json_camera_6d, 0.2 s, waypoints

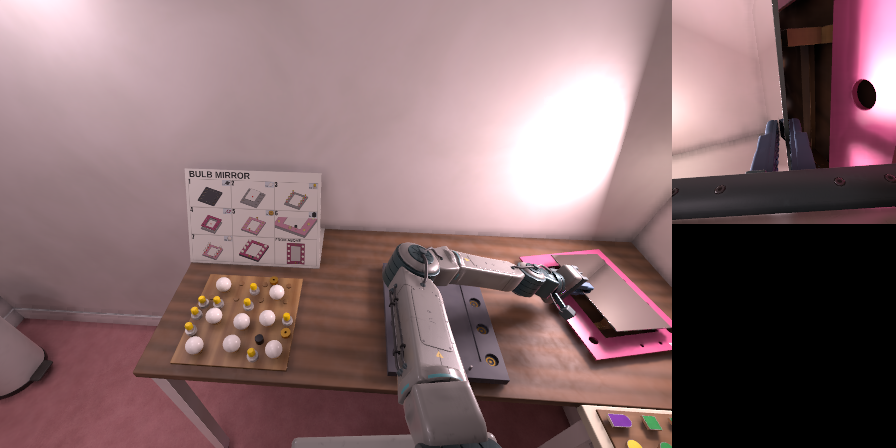R 689 179 875, 93 17 32, -34 73 59, 10. Base. Camera 781, 0 -75 -67
{"arm": {"position": [0.689, 0.179, 0.875], "rotation": [0.133, 0.661, -0.738, -0.336, 0.731, 0.594], "gripper": 0.010}, "base": [0.000, 0.000, 0.000]}

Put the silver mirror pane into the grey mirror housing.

{"arm": {"position": [0.694, 0.148, 0.848], "rotation": [0.127, 0.661, -0.740, -0.374, 0.723, 0.581], "gripper": 0.000}, "base": [0.000, 0.000, 0.000]}
